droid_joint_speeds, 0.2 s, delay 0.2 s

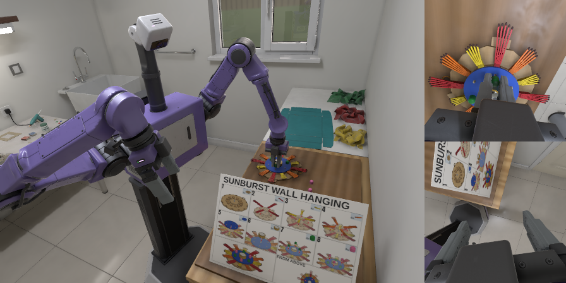R joints 149 69 72 117 -17 -118 51, 396 -244 405, 24 20 -95, 64 -77 0, 94. L joints 150 6 -20 130 21 -24 -103, 363 361 71, 0 0 -100, -97 -25 0, 15. Torso joints 712. Base. Camera 801 -499 791, -60 61 -52, 75 65 -9

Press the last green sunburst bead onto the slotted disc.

[0.00, 0.00, 0.00, 0.00, 0.00, 0.00, 0.00, 0.00, -0.14, 0.07, 0.03, -0.05, -0.03, 0.13, -0.05, 1.00, 0.000, 0.000, 0.000, 0.00]
